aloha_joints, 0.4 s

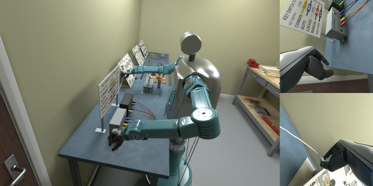R joints 27 55 -27 90 11 -38 29, 594 -480 124, 42 -37 -83, 91 11 41, 1, tips 15 34 124, 16 56 125, 7 44 65. L joints 32 92 -52 105 98 -20 -52, 450 463 132, 36 24 -90, -66 75 -7, 9, tips 15 -29 124, 16 -65 125, 6 -43 74. Torso joints 384. Base. Camera 288 1012 770, 7 -88 -48, -99 -12 8
[0.560, 1.608, -0.907, 1.839, 1.710, -0.344, -0.900, 0.10, 0.015, -0.029, 0.124, 0.016, -0.065, 0.125, 0.006, -0.043, 0.074, 0.468, 0.957, -0.463, 1.568, 0.188, -0.660, 0.502, 0.01, 0.015, 0.034, 0.124, 0.016, 0.056, 0.125, 0.007, 0.044, 0.065, 0.384, 0.000, 0.000, 0.000]

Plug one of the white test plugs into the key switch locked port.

[0.559, 1.611, -0.908, 1.843, 1.704, -0.335, -0.895, 0.10, 0.016, -0.029, 0.124, 0.016, -0.064, 0.125, 0.006, -0.043, 0.074, 0.469, 0.957, -0.465, 1.565, 0.190, -0.657, 0.500, 0.00, 0.015, 0.039, 0.122, 0.017, 0.051, 0.124, 0.007, 0.044, 0.066, 0.384, -0.035, 0.060, 0.000]
